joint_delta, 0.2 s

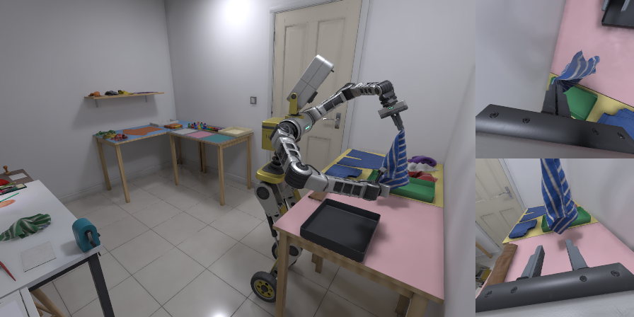R joints 63 57 -81 91 -23 45 -95, 480 -119 946, 15 95 -26, 99 -15 0, 43. L joints 130 28 -107 89 102 -75 -39, 536 98 1175, 49 -7 -87, -86 13 -50, 2. Torso joints 399. Base. Camera 428 -1255 1429, -49 80 -34, 86 51 -2

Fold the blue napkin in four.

L500500500500500500500498 B500500500
